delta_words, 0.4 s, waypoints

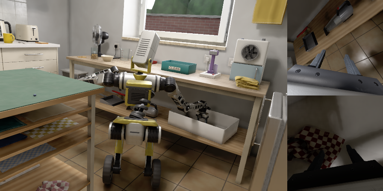R 628 787 1917, 16 98 15, 69 0 -72, 70. L -178 492 1921, 20 80 57, 22 53 -82, 60. Base. Camera 1121, 2 28 96, 100 -8 0

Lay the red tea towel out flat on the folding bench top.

R down 3 away 4 ccw 1 L right 0 B500500500
